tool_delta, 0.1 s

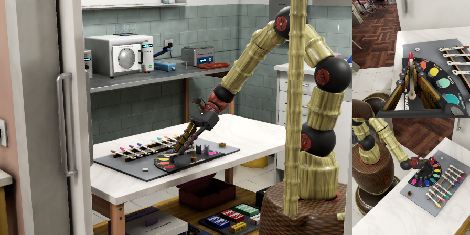R 13 575 1870, -60 64 -47, -62 0 78, 10. Camera 648, 0 24 97, 100 1 0

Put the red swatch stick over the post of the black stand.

R489500508500500500497
